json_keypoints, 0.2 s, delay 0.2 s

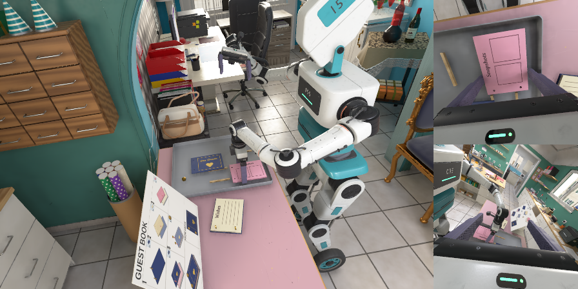R 409 -221 420, 15 94 -30, 93 -4 36, 128. L 459 25 25, -1 0 -100, 3 100 0, 128. Base. Camera 622 916 917, -5 -78 -62, -98 15 -11
{"right": {"points": [390.4, -333.7, 456.1, 339.5, -218.0, 393.6, 477.7, -223.4, 446.5]}, "left": {"points": [459.8, 24.8, 145.3, 461.6, 98.4, 25.3, 456.8, -49.1, 25.4]}, "base": [0.0, 0.0, 0.000]}

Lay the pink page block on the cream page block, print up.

{"right": {"points": [390.4, -333.7, 456.1, 339.5, -218.0, 393.6, 477.6, -223.4, 446.5]}, "left": {"points": [459.6, 24.8, 150.9, 461.2, 89.4, 30.8, 456.9, -40.1, 31.0]}}
